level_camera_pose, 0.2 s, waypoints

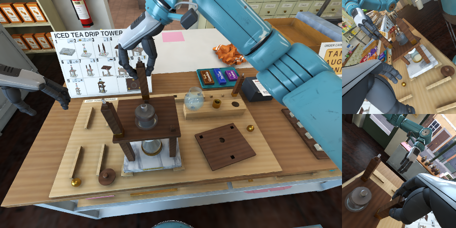R -79 242 338, 1 100 -1, -100 1 -9, 16, tips 14 31 124, 24 61 125, 6 62 125. L -340 315 278, 0 100 0, -93 0 -36, 66, tips 15 -6 124, 24 -87 125, 6 -87 125. Base. Camera 1317, 0 78 63, 100 0 0
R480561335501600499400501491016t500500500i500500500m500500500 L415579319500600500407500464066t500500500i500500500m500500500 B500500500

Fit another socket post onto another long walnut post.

R480561335501600499400501491001t503525491i497486495m500489495
